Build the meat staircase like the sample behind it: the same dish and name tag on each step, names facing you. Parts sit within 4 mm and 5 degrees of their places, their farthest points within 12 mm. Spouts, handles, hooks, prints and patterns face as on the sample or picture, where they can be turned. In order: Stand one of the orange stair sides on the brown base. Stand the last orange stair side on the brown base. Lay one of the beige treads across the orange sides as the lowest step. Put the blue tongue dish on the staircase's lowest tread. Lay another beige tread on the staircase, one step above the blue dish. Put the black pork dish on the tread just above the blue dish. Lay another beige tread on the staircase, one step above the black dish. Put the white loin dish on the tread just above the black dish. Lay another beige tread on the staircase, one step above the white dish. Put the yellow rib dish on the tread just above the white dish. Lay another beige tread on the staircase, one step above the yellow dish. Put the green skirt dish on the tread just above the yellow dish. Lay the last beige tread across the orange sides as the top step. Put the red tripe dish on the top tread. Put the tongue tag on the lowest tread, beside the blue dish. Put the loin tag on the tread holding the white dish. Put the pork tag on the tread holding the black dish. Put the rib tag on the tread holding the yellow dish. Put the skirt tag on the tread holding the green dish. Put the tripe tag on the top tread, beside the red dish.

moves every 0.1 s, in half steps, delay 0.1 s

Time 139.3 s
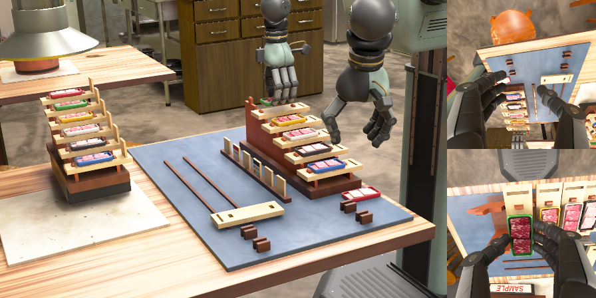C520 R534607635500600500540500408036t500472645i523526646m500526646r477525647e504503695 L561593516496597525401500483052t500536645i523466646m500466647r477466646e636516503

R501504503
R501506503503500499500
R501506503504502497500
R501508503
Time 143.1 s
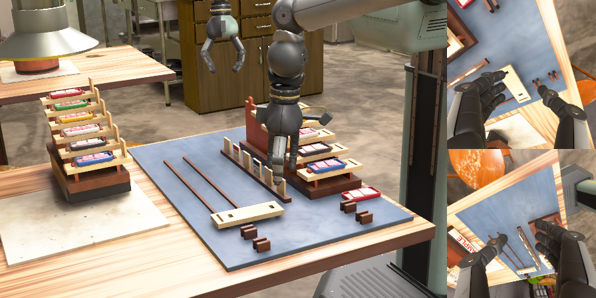C520 R497594678502598482599500513047t500467645i523531647m500532647r477532646e526513758 L525618536493600501487500401056t500538645i523464646m500464647r477464646e595520511

R450492560492444498500 L451548531502444492500e422530548
R458494548494452499500 L461546525501454494500
R470496537496464498500 L476540517502470496500
R483496521498476499500 L488526505500484500500
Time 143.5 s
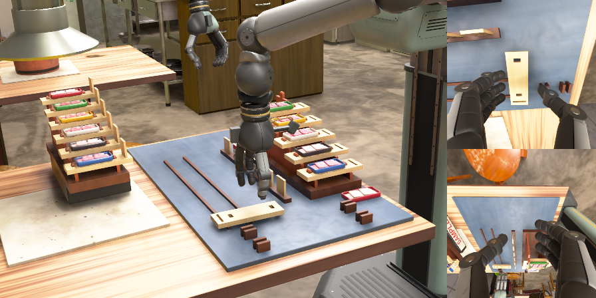C520 R486593690512597478586500551047t500467645i523531647m500532647r477532646e528515760 L514629543500600499528499404056t500538645i523464646m500464647r477464646e578527521

R495494506 L498510499
R502496501
hold
hold
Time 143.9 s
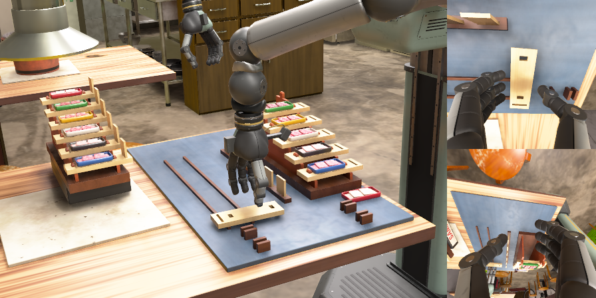C520 R483593693515597479580500560047t500467645i523531647m500532647r477532646e527514758 L512633544500600499535499406056t500538645i523464646m500464647r477464646e576529523

hold
L503500499
R504498496 L504500497
hold
hold
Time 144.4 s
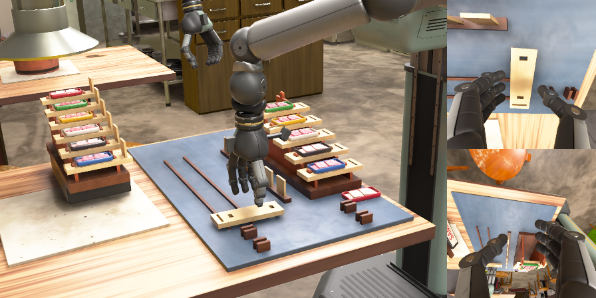C520 R483593693515597479580500560047t500467645i523531647m500532647r477532646e527514758 L512633543500600499535499406056t500538645i523464646m500464647r477464646e576530523

hold
L503506499
L503516499
L501524498503498499500
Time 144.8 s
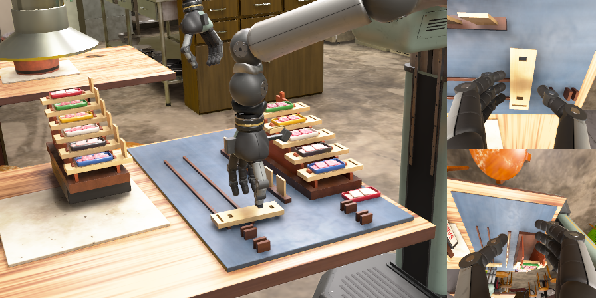C520 R483593693515597479580500560047t500467645i523531647m500532647r477532646e527514758 L513634543500600499535499406056t500538645i523464646m500464647r477464646e576530523

L501528498
L503530499500500500500
L503526499
L503518499
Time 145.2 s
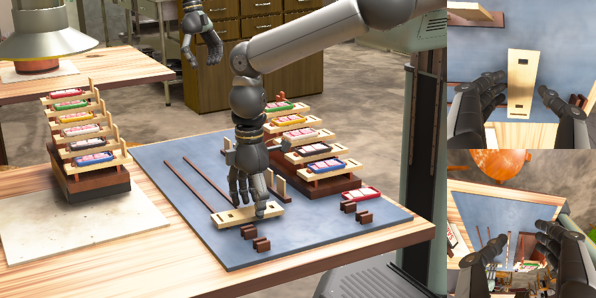C520 R483593693515597479580500560047t500467645i523531647m500532647r477532646e527514758 L512640543501600500535500406056t500538645i523464646m500464647r477464646e575534524

L503512499
L503506499
hold
hold
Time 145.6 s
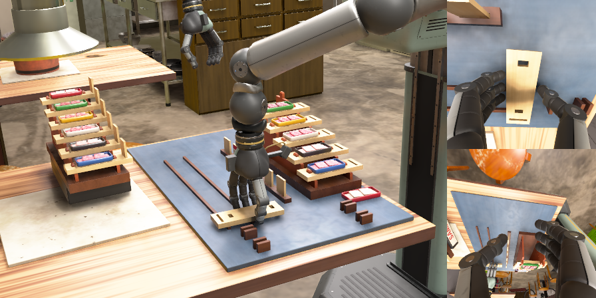C520 R483593693515597479580500560047t500467645i523531647m500532647r477532646e527514758 L513643543500600500535500406056t500538645i523464646m500464647r477464646e575536524

hold
Lt500497500i500503500m500504500r500503500
Lt500495500i500505500m500505500r500505500
Lm500505500
Lt500495500i500505500m500505500r500505500
Lt500499500i500505500m500505500r500505500
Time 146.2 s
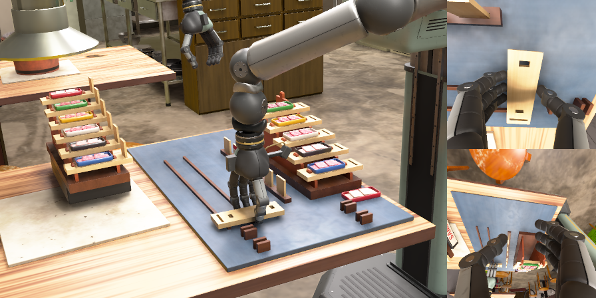C520 R483593693515597479580500560047t500467645i523531647m500532647r477532646e527514758 L513643543500600500535500406048t500534645i523469647m500469647r477469646e575536524

Lt500501500i500501500m500501500r500499500
Lt500492498i500503499m500503499r500503499
Lt500482496i500506499m500507498r500506499
Lt500476494i500510498m500511498r500511498
Lm500511498
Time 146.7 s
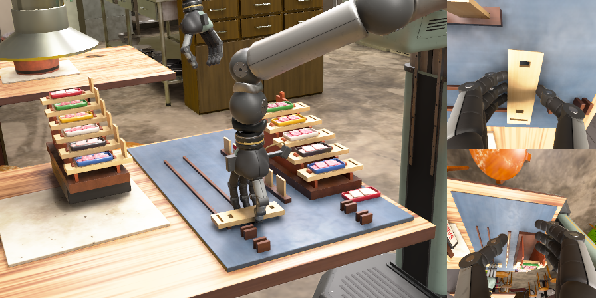C520 R483593693515597479580500560047t500467645i523531647m500532647r477532646e527514758 L513643543500600500535500406045t500533644i523470646m500470647r477469646e575536524

L502488501i500512497m500513497r500513497
L502472501t500479494
L504452509500508500500
L506432523500522500500
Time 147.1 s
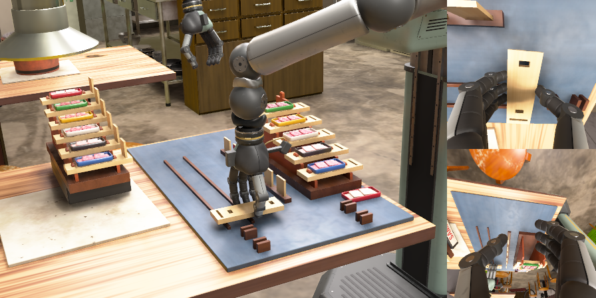C520 R483593693515597479580500560047t500467645i523531647m500532647r477532646e527514758 L512639543500600500535500406044t500532645i523470646m500470647r477469646e575534524

L509424540500536500500e499448502
L510428556500548500500
L511438566500556500500
L511444572500560500500
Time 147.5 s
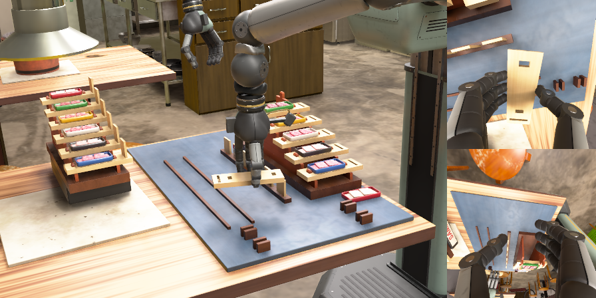C520 R484593693515597479580500560047t500467645i523531647m500532647r477532646e527514758 L514624553500600500506500400044t500532645i523470646m500470647r477469646e575524524

L513452576500562500500
L513456576500564500500e478460531
L513462576500564500500e475446541
L512464578500564500500e476446544
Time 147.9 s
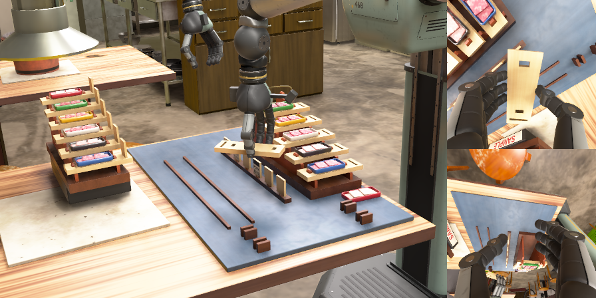C520 R483593693515597479580500560047t500467645i523531647m500532647r477532646e527514758 L516614570500600500459500409044t500532645i523470646m500470647r477469646e572516528

L513468576501564498500
L514470574501564498500
L513472576500566500500
L513474576500566500500
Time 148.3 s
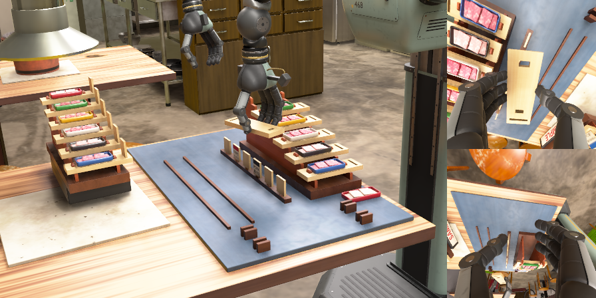C520 R483593693515597479580500560047t500467645i523531647m500532647r477532646e527514758 L519607586500600500421500438044t500532645i523470646m500470647r477469646e567507538

L514476579500566500500
L514478579502564501500e479472555
L514480579502564501500
L515482577500566500500
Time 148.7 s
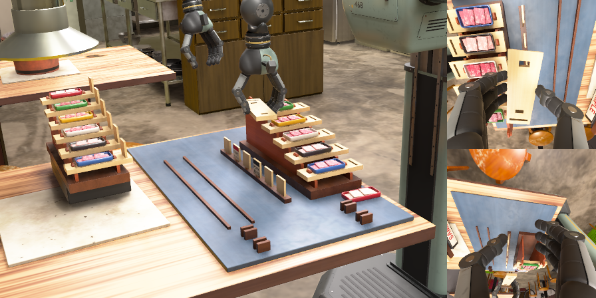C520 R483593693515597479580500560047t500467645i523531647m500532647r477532646e527514758 L521603604500600500401500484044t500532645i523470646m500470647r477469646e562501548

L513482576500566500500
L512484578501566498500
L514486579503566499500e482494558
L515488577502566501500e484496559
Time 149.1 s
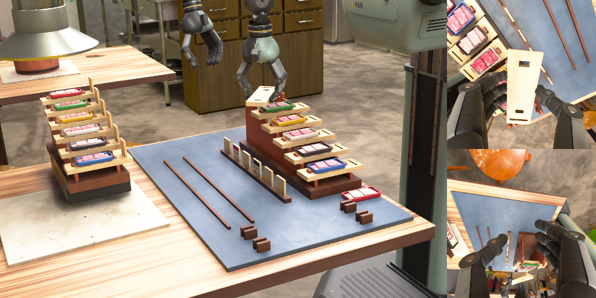C520 R483593693515597479580500560047t500467645i523531647m500532647r477532646e527514758 L523599621501600500406501533044t500532645i523470646m500470647r477469646e558496561

L513492576500566500500
L513494576500566500500
L513498576502564501500
L511504571502560501500
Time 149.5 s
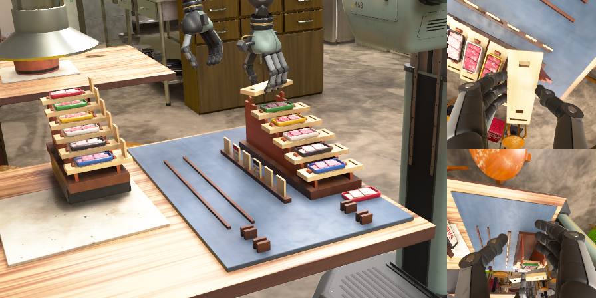C520 R483593693515597479580500560047t500467645i523531647m500532647r477532646e527514758 L526598638501600500433501574044t500532645i523470646m500470647r477469646e556494575

L511512555502550501500
L508520533500532500500
L505520516500516500500
hold
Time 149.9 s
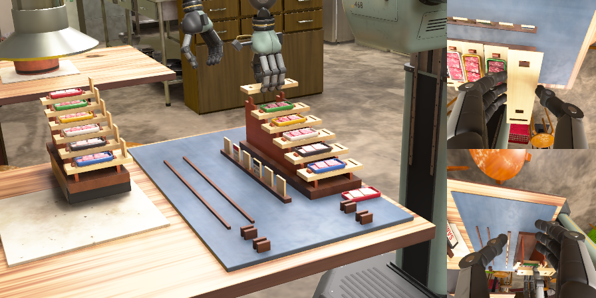C520 R483593693515597479580500560047t500467645i523531647m500532647r477532646e527514758 L527602648501600500460501592044t500532645i523470646m500470647r477469646e554494587

hold
L503498499
hold
L503500499
L503502499
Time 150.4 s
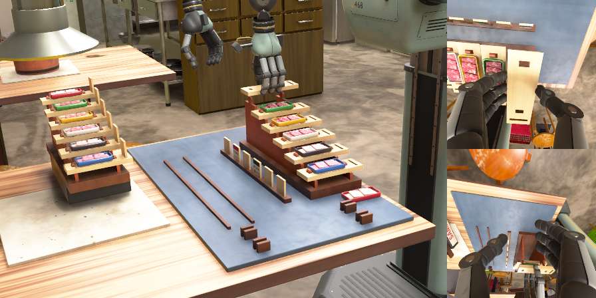C520 R484593693515597479580500560047t500467645i523531647m500532647r477532646e527514758 L527602649501600500461500592044t500532645i523470646m500470647r477469646e554495588

L503504499499498502500
L501506498
L504508497500498500500
L503508499
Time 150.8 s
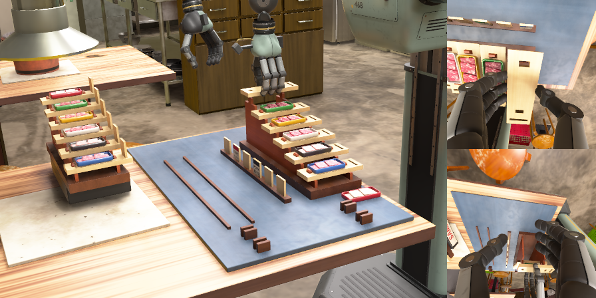C520 R483593693515597479580500560047t500467645i523531647m500532647r477532646e527514758 L527603649500600499460500592044t500532645i523470646m500470647r477469646e554496588

L503508499
L503508499
L504508497
L504508497
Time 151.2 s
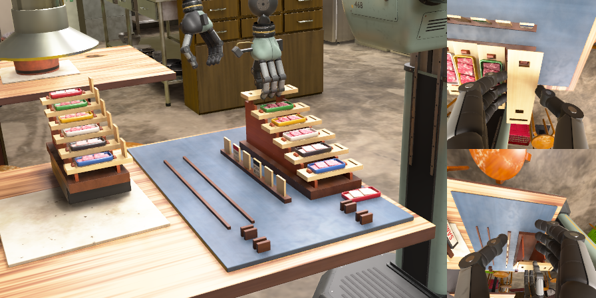C520 R483593693515597479580500560047t500467645i523531647m500532647r477532646e527514758 L527606649500600500459500591044t500532645i523470646m500470647r477469646e553497588

L503510499
L503510499
L503508499
L503508499
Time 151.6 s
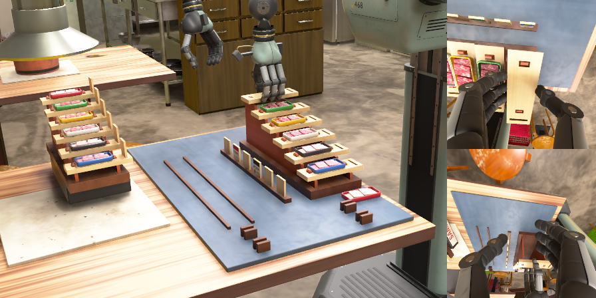C520 R483593693515597479580500560047t500467645i523531647m500532647r477532646e527514758 L527608649500600500459500591044t500532645i523470646m500470647r477469646e552499588

L503506499
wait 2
Lt500484496i500509498m500510498r500509498
Lt500494499i500503500m500503500r500503500
Lt500501500i500499500m500499500r500499500
hold
Li500499500m500499500r500499500
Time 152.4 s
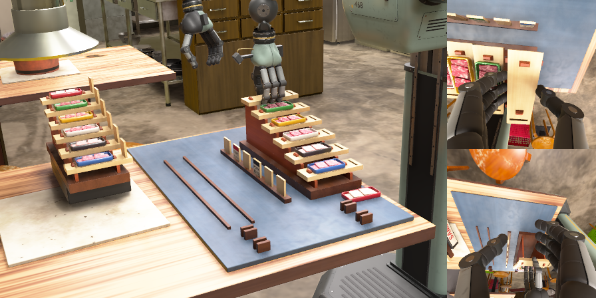C520 R483593693515597479580500560047t500467645i523531647m500532647r477532646e527514758 L527609649500600500459501591047t500534645i523469647m500469647r477468646e552500589

Lt500501500i500499500m500499500r500499500
Lt500502500i500498500m500498500r500498500
Li500497500m500498500r500498500
hold
L503492499
L503482499i500498500
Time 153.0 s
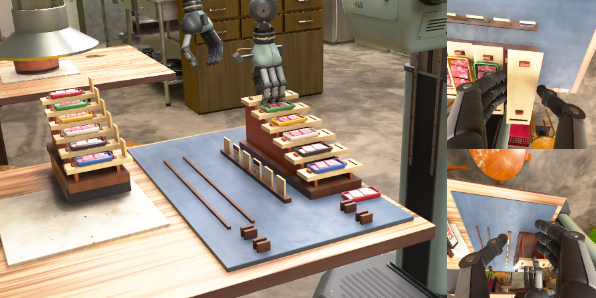C520 R483593693515597479580500560047t500467645i523531647m500532647r477532646e527514758 L527609649500600500459500591051t500535645i523467646m500466647r477466646e552500589

L503468499i500499500m500499500
L503460499
L503462499
L503470499
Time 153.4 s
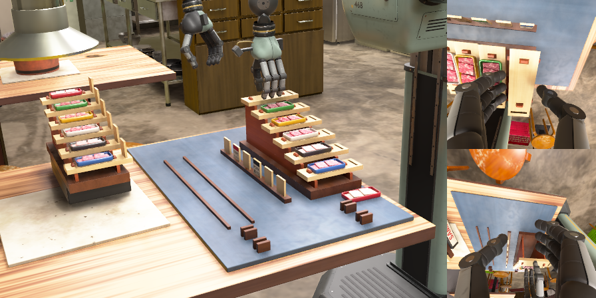C520 R483593693515597479580500560047t500467645i523531647m500532647r477532646e527514758 L527604649500600500459500591052t500536645i523465646m500466647r477466646e553496588

L503482499
hold
hold
hold
Lt500517500i500487500m500487500r500487500
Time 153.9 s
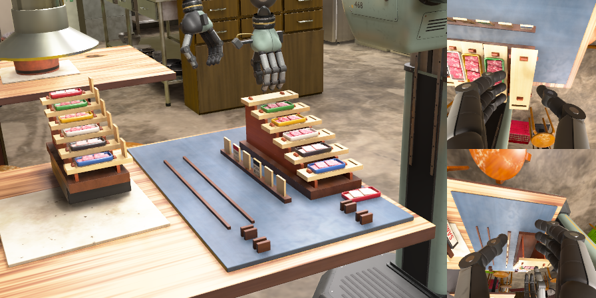C520 R483593693515597479580500560047t500467645i523531647m500532647r477532646e527514758 L527600649500600500459500591052t500536645i523465646m500466647r477466646e554494587

hold
Lt500516500i500487500m500487500r500487500
Li500487499m500487499r500487499
Li500487499r500487499
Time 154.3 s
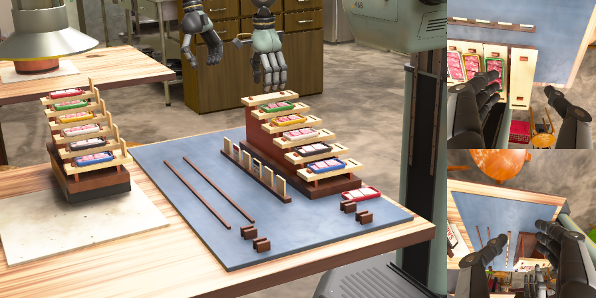C520 R483593693515597479580500560047t500467645i523531647m500532647r477532646e527514758 L527600649500600500459500591080t500551645i523452647m500453647r477453647e554494587

Li500487498m500491499r500487498
Li500487498m500494500r500487498
Lt500501500i500487497r500487497
Li500487497r500487497
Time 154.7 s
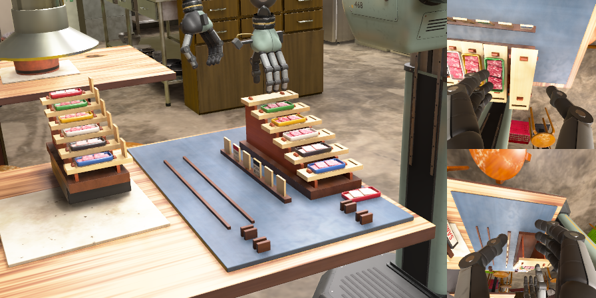C520 R483593693515597479580500560047t500467645i523531647m500532647r477532646e527514758 L527600649500600500459500591093t500553645i523437645m500442646r477438645e554494587

Li500488496r500488496
Li500489496r500489496
Li500491497r500491497
L504496497i500493498
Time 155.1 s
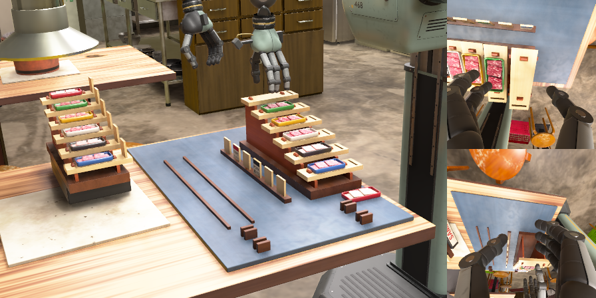C520 R483593693515597479580500560047t500467645i523531647m500532647r477532646e527514758 L527600649500600500459500591095t500554645i523423641m500441646r477424641e554494587

L508488488500496500500t500499500i500495498r500495499
L515482474500490500500t500498500i500495498r500495499
L530486450500480500500i500495498r500495498
L540496429500472500500t500498499r500495498e512492432
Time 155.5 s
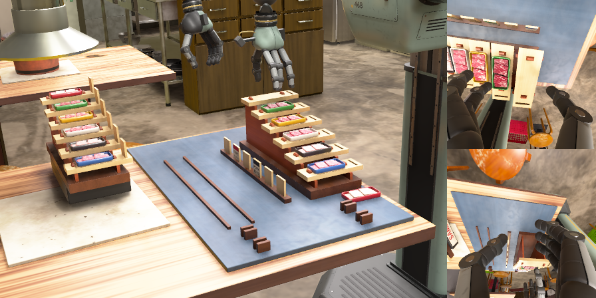C520 R483593693515597479580500560047t500467645i523531647m500532647r477532646e527514758 L529598645500600500454500589094t500553645i523416638m500441646r477416639e555493584

L549506415500466500500t500498499i500496499r500495498e516496419
L553512408500462500500i500496499
L552516410500462500500t500499500i500496499r500496499
L552520410500462500500t500501500i500496498r500496498
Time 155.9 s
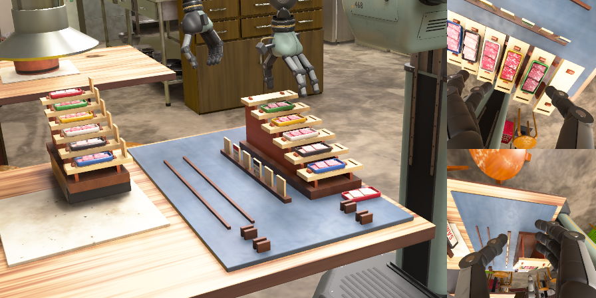C520 R484593693515597479580500560047t500467645i523531647m500532647r477532646e527514758 L539599626500600500433500574092t500551644i523410637m500441646r477411637e559492566

L553522408498464499500t500503501i500495497r500496498
L552524410498464499500i500495497r500496498e535512421
L552526410500462500500r500496498e542514421
L552528410500462500500i500497498r500496498e547518421
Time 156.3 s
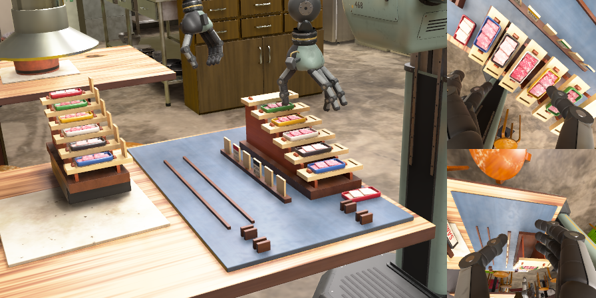C520 R483593693515597479580500560047t500467645i523531647m500532647r477532646e527514758 L550605607500600500415500552095t500554645i523405634m500441646r477406634e566495547

L552532410500464500500i500497498r500496498
L552534410498464499500i500497498r500496497
L550536413498466499500i500497498r500496497
L550542413500464500500i500497498r500495496
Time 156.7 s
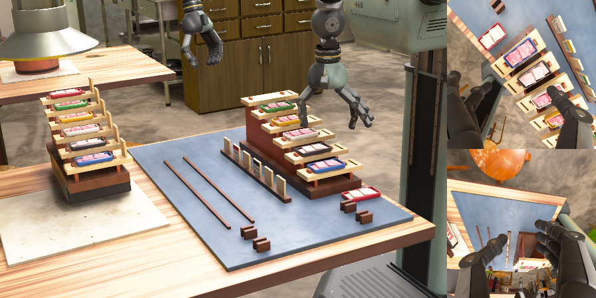C520 R483593693515597479580501560047t500467645i523531647m500532647r477532646e527514758 L561612588500600500404500527095t500554645i523402632m500441646r477401632e577501530

L548546419500466500500r500497497
L547552421500468500500i500497498r500498498e578566434
L540558430500472500500r500499499e581582438
L531562442498478499500i500498498e565578455
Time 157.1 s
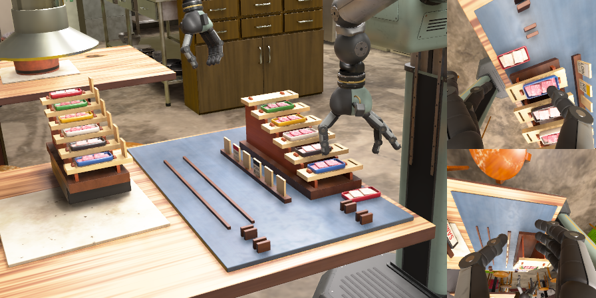C520 R484593693515597479580501560047t500467645i523531647m500532647r477532646e527514758 L571623571500600501400500502095t500554645i523398629m500441646r477397628e594512513

L521554463498486499500e536556478
L511542483497492501500i500499499
L504522496
hold
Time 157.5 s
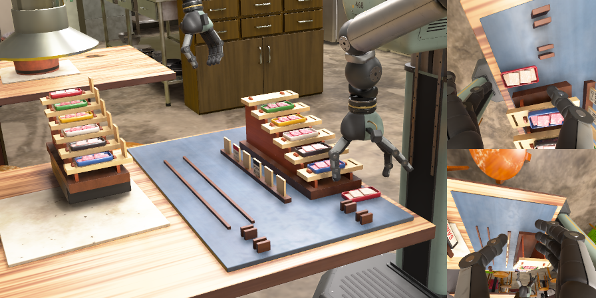C520 R484593693515597479580500560047t500467645i523531647m500532647r477532646e527514758 L575634564501600500400501493095t500554645i523397628m500441646r477396628e603525507

hold
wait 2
L502500501
L501500503
hold
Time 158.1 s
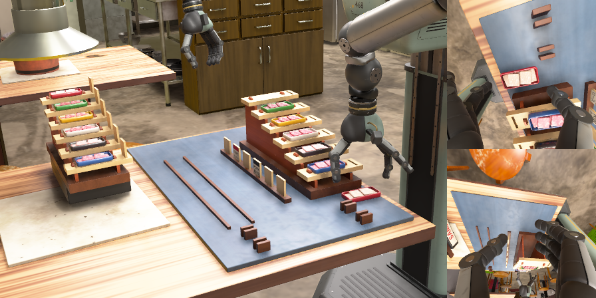C520 R484593693515597479580500560047t500467645i523531647m500532647r477532646e527514758 L575634564500600500400500493095t500554645i523396628m500441646r477396628e603526507

L500498500
hold
hold
L503506499502500501500
L503516499e506522496
